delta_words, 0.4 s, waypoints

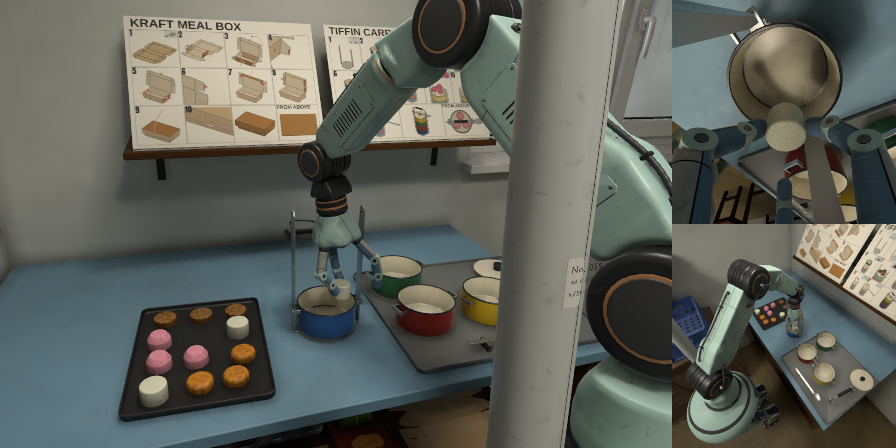R 29 442 802, 18 98 -6, 67 -7 74, 65, tips 0 -26 145, 25 16 147, -56 33 146. Base. Camera 545, 1 37 93, 100 -3 0

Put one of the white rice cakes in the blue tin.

R right 2 down 50 near 1 tipaway 0 close 4t500502499i498497499m500500500 B500500500
